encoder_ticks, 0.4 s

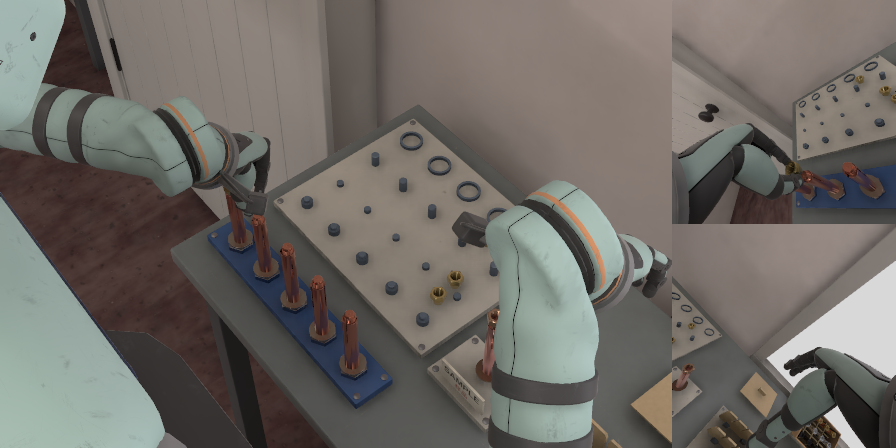R joints 31 13 -18 121 62 -142 86, 448 -130 269, 0 0 -100, 100 0 0, 81, tips 13 -10 103, 18 89 104, 3 90 105. L joints 13 51 -42 132 49 -121 128, 346 259 137, 0 0 -100, -86 -51 0, 6, tips 14 -26 105, 13 -51 106, 5 -37 56. Torso joints 377. Base. Camera 2 -404 998, 35 52 -78, 80 -61 -4
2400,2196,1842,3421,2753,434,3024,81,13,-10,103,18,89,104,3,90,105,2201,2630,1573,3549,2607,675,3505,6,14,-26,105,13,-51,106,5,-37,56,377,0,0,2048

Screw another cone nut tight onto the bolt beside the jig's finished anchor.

2400,2195,1842,3421,2753,434,3024,81,13,-10,103,18,89,104,3,90,105,2201,2629,1570,3542,2606,682,3499,0,14,-32,103,14,-45,104,5,-37,56,377,0,0,2048
